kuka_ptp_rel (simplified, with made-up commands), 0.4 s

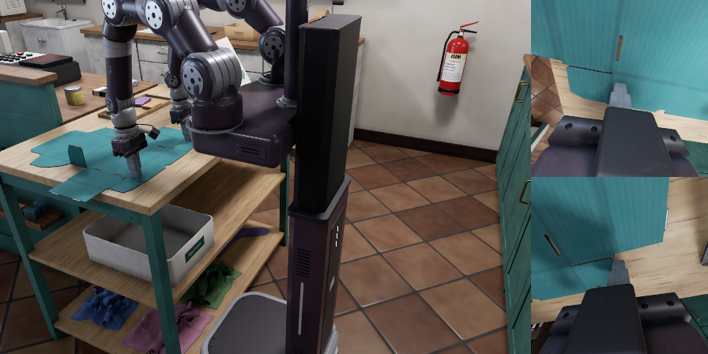R joints -3 44 30 93 -11 18 14, 408 -182 13, -8 -6 -100, 0 -100 6, 0. L joints -13 42 33 91 0 17 14, 400 112 15, -7 2 -100, 2 -100 -2, 0. Torso joints 827. Base. Camera -412 927 602, 37 -79 -49, -91 -42 0

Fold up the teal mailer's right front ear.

R: PTP_REL {A1 -0.16, A2 -4.78, A3 -1.09, A4 3.31, A5 3.80, A6 2.67, A7 -3.00}
R: GRIP(5.0)
L: PTP_REL {A1 -0.05, A2 0.00, A3 0.00, A4 -0.01, A5 -0.05, A6 0.01, A7 0.09}
